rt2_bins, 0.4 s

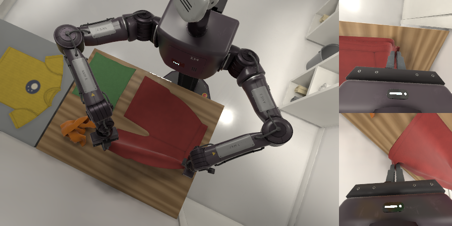R 618 -206 1054, 50 -1 -87, -63 68 -37, 4. L 555 204 955, 20 -1 -98, 98 -4 20, 6. Base. Camera 521 82 2011, -18 -7 -98, -39 92 0

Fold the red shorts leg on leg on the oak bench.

0 97 129 153 106 130 165 253 112 128 140 127 119 130 238 128 128 128
